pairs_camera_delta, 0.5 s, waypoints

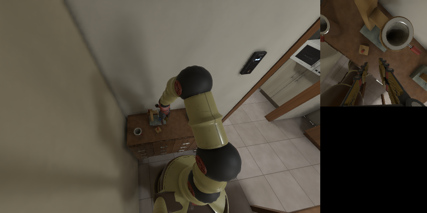R 37 133 961, 2 60 80, 63 -63 46, 34. Camera 1020, 0 -59 -81

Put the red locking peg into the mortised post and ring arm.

position x=-59 y=+41 z=+20 rotation rx=-0.2 ry=-0.9 rz=+0.4
